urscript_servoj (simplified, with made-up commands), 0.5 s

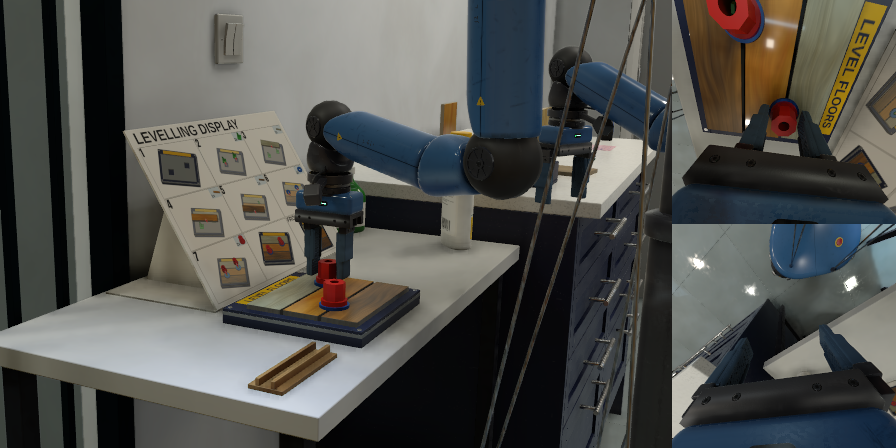R joints 5 -23 136 0 -113 -5, 279 -233 1025, 0 0 -100, 0 100 0, 94. L joints 3 -11 110 0 -100 -69, 366 234 939, 0 0 -100, 91 41 0, 42. Torso joints 845. Base. Camera -646 1050 1290, 76 -62 -21, -63 -78 2
right: servoj([0.0877, -0.4020, 2.3658, -0.0002, -1.9640, -0.0878])
right: rq_move(0)
left: servoj([0.0605, -0.1910, 1.9281, -0.0028, -1.7401, -1.2096])
left: rq_move(142)
set_torso([0.845])
set_base([0.000, 0.000, 0.0000])

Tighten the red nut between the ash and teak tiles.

right: servoj([0.0891, -0.4056, 2.3689, 0.0000, -1.9625, -0.0891])
left: servoj([0.0347, -0.2607, 2.1080, -0.0026, -1.8485, -1.1866])
set_base([0.000, 0.000, 0.0001])
